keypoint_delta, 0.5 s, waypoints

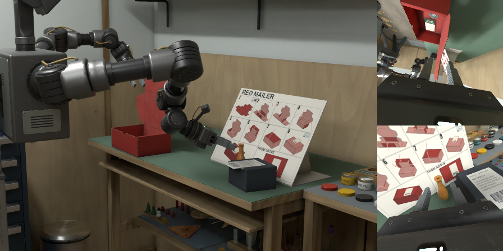R 139 421 1852, 90 41 17, 19 0 -98, 48. L -214 279 2405, 43 62 -66, 84 0 55, 34. Base. Camera 530, 0 19 98, 100 0 0

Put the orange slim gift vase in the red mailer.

R541520508509499460494500539 L501500500 B500500500
